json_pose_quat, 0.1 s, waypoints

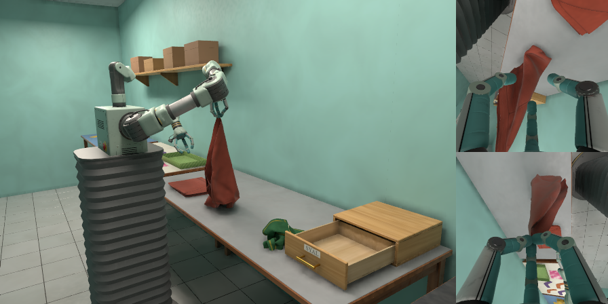R 508 -105 533, 23 13 -97, -69 72 -7, 0, tips 0 -7 142, 8 3 142, -6 2 142. L 455 211 309, 11 -57 -82, 53 73 -43, 60, tips 0 38 146, 33 -19 147, -33 -19 147. Base. Camera -366 -1632 691, 51 84 -20, 85 -52 -3
{"right": {"position": [0.508, -0.105, 0.533], "rotation": [0.131, -0.376, 0.917, 0.016], "gripper": 0.000, "thumb": [0.000, -0.007, 0.142], "index": [0.008, 0.003, 0.142], "middle": [-0.006, 0.002, 0.142]}, "left": {"position": [0.455, 0.211, 0.309], "rotation": [0.134, 0.249, 0.920, -0.272], "gripper": 0.060, "thumb": [0.000, 0.038, 0.146], "index": [0.033, -0.019, 0.147], "middle": [-0.033, -0.019, 0.147]}, "base": [0.000, 0.000, 0.000]}

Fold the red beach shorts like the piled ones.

{"right": {"position": [0.527, -0.105, 0.546], "rotation": [0.147, -0.332, 0.932, 0.015], "gripper": 0.026, "thumb": [0.000, 0.014, 0.127], "index": [-0.021, -0.012, 0.116], "middle": [0.022, -0.013, 0.116]}, "left": {"position": [0.451, 0.184, 0.306], "rotation": [0.196, 0.274, 0.903, -0.266], "gripper": 0.061, "thumb": [0.000, 0.039, 0.146], "middle": [-0.034, -0.019, 0.147]}}
